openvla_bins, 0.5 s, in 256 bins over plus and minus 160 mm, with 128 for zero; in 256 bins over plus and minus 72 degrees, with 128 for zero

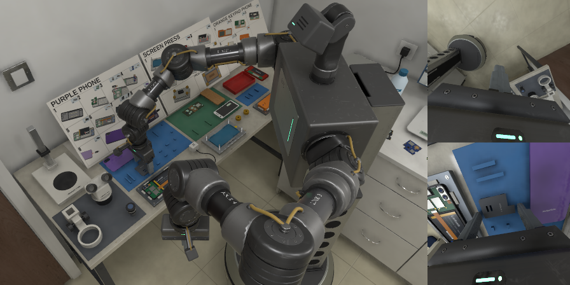R -279 87 1416, 0 66 75, -72 -52 46, 78. L -66 264 914, 0 66 75, -100 -1 0, 0. Base. Camera 1967, 0 -66 -75

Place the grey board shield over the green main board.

128 130 130 128 128 128 137 128 128 128 128 128 128 0 128 128 128
